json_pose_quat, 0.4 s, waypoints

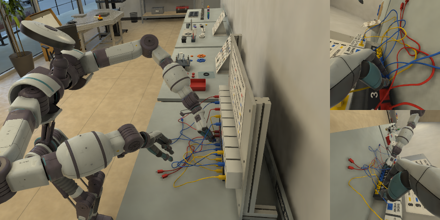R 687 -294 1078, 64 4 -77, 1 100 6, 9, tips 21 37 153, 23 79 155, 9 54 93. L 878 61 910, 62 -5 -79, -4 99 -10, 2, tips 20 -42 153, 25 -72 154, 9 -56 78. Base. Camera 837 -1181 1830, -15 85 -50, 99 14 -6
{"right": {"position": [0.687, -0.294, 1.078], "rotation": [0.341, 0.014, 0.940, 0.026], "gripper": 0.009, "thumb": [0.021, 0.037, 0.153], "index": [0.023, 0.079, 0.155], "middle": [0.009, 0.054, 0.093]}, "left": {"position": [0.878, 0.061, 0.910], "rotation": [0.325, -0.034, 0.944, -0.041], "gripper": 0.002, "thumb": [0.020, -0.042, 0.153], "index": [0.025, -0.072, 0.154], "middle": [0.009, -0.056, 0.078]}, "base": [0.000, 0.000, 0.000]}

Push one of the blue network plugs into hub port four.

{"right": {"position": [0.688, -0.293, 1.078], "rotation": [0.340, 0.015, 0.940, 0.027], "middle": [0.009, 0.055, 0.093]}, "left": {"position": [0.886, 0.060, 0.912], "rotation": [0.313, -0.053, 0.947, -0.053], "gripper": 0.000, "thumb": [0.023, -0.052, 0.150], "index": [0.026, -0.063, 0.151], "middle": [0.009, -0.056, 0.079]}}
